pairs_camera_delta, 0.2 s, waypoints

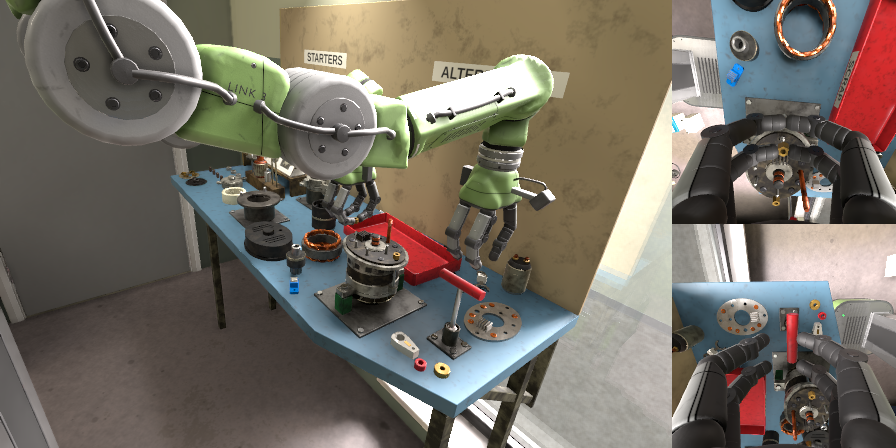R 231 47 631, -4 90 44, -81 23 -54, 30, tips 18 -23 146, 18 23 147, -18 22 147, -18 -23 147. L 29 -7 815, -4 90 43, 77 -25 58, 0, tips 18 8 130, 18 -5 130, -18 -13 131, -18 12 131. Base. Camera 500, 4 -90 -43

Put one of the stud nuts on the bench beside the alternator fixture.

R: position x=+0 y=+0 z=+0 grip=+1 thumb thumb_x=+0 thumb_y=-1 thumb_z=+0 index index_x=+0 index_y=+1 index_z=+0 middle middle_x=+0 middle_y=+1 middle_z=+0 ring ring_x=+0 ring_y=-1 ring_z=+0 | L: position x=-17 y=+10 z=+32 rotation rx=+0.0 ry=+2.6 rz=+2.2 thumb thumb_x=+0 thumb_y=-1 thumb_z=+0 index index_x=+0 index_y=+2 index_z=-1 middle middle_x=+0 middle_y=+3 middle_z=-1 ring ring_x=+0 ring_y=-3 ring_z=-1 | base forward=+0 left=+0 turn_left=+0.0
